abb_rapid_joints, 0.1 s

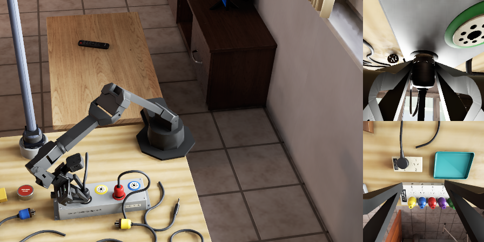R joints 0 -4 99 0 85 1, 396 -470 981, 0 0 -100, 1 100 0, 66. L joints 62 46 60 -23 112 149, 321 130 848, 5 70 -71, -100 5 -2, 31. Camera 1593 -9 2239, -72 25 -65, 29 96 5
T_ROB_R: MoveAbsJ [0.1,-4.2,99.4,-0.1,84.7,0.6], vmax, fine, tool0;
T_ROB_R: g_MoveTo 66.0;
T_ROB_L: MoveAbsJ [62.5,45.5,60.5,-23.1,112.2,148.8], vmax, fine, tool0;
T_ROB_L: g_MoveTo 30.5;

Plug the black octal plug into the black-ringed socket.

T_ROB_L: g_MoveTo 45.5;
